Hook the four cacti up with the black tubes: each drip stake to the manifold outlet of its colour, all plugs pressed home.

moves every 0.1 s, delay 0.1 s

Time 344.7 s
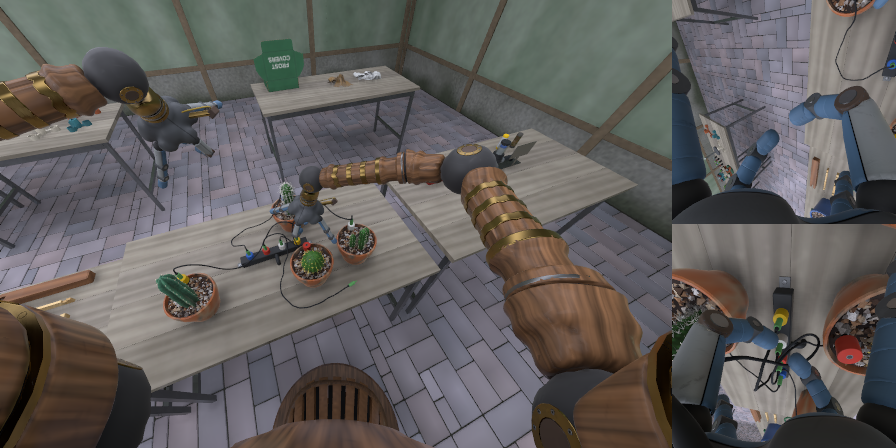C551 R464675391478597510463501407025t500477663i642500661m500522663r360500663e572572349 L391590399484581556586539468025t500522663i644500659m500477663r360500663e334543281

R509472496t500499501
R507479497i503500497r496500496
R505487498r497500497
R503494498t500501500
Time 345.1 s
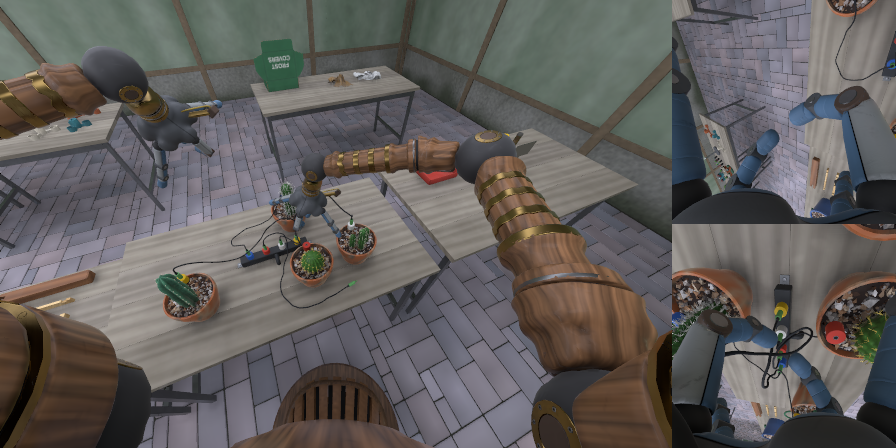C551 R467666391478597510463501407026t500476664i646500658m500522663r355500659e577567349 L391590399483581556586539468025t500522663i644500659m500477663r360500663e334543281

Rt500501499
Rt500502499
Rt500501499
R501499499
hold
R501498498
R501496496
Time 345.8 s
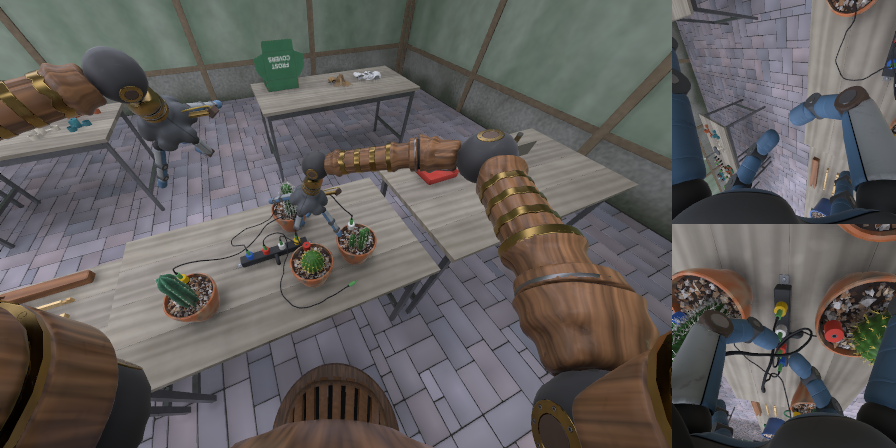C551 R467665390478597509463500407024t500478663i646500657m500522663r354500657e577567349 L391590399483581556586539468025t500522663i644500659m500477663r360500663e334543281

R502492492
R504487488500499500500e504490500
R506483483500498500500
R508480480501497500500
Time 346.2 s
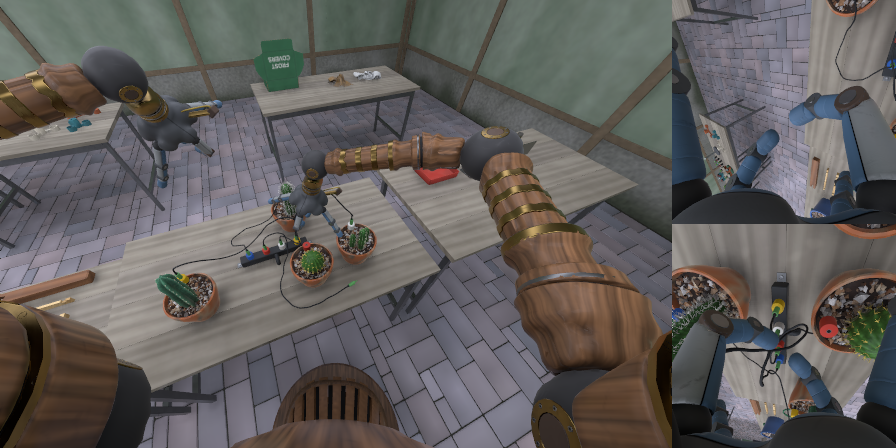C551 R468661387478597509464500407024t500478663i646500657m500522663r354500657e580562348 L391589399484581556586539468025t500522663i644500659m500477663r360500663e335543281

R509480477501496500500
R509480476501495500500
R510482476501495499500e510486497
R511484475501495499500e509486497
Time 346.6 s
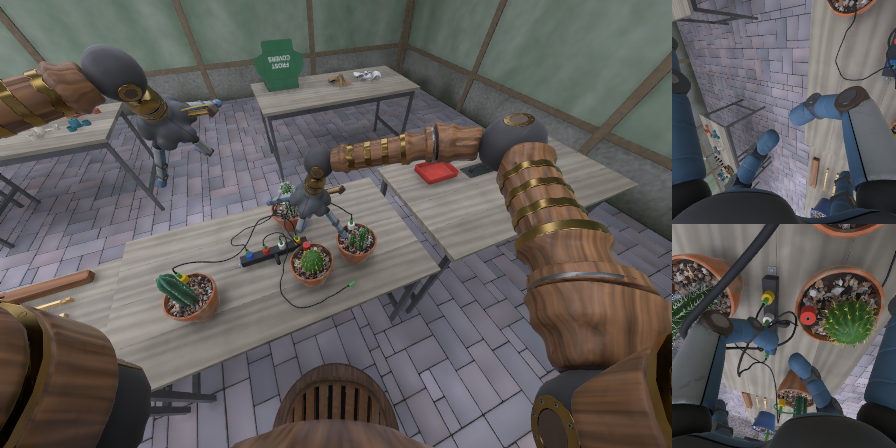C551 R471653377477597510469503405024t500478663i646500657m500522663r354500657e586555347 L391589399483581556586539468025t500522663i644500659m500477663r360500663e334542281

R511486475500495499500e512488496
R510489477500495500500e510491496
R508491481500496500500e507493497
R506493486500497499500e503499499
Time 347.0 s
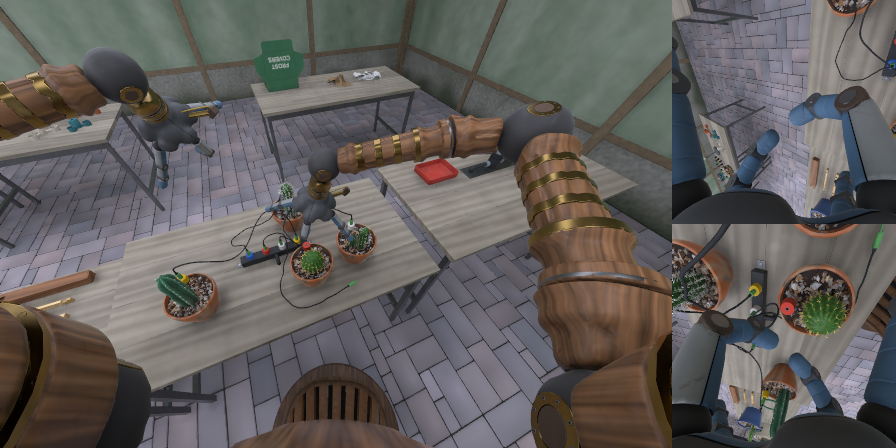C551 R475648367477597510476504403024t500478663i646500657m500522663r354500657e591550345 L391590399484581556586539468025t500522663i644500659m500477663r360500663e334543281

R503496491e501500500
hold
R501499499
hold
